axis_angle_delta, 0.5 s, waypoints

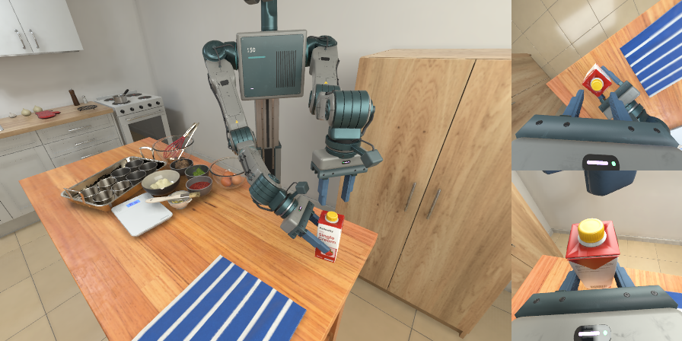R 800 45 1029, 42 72 -56, 87 -50 0, 55. L 798 49 1164, 0 0 -100, 11 -99 0, 48. Camera 1231 -158 1504, -87 5 -50, 8 100 -4

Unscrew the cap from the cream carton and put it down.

right position: 0.0 0.0 0.1; rotation: 0.72 -0.69 -0.03 0.1; gripper: 5.2
left position: 0.3 0.0 -3.3; rotation: 0.79 -0.61 0.02 0.5; gripper: 3.7
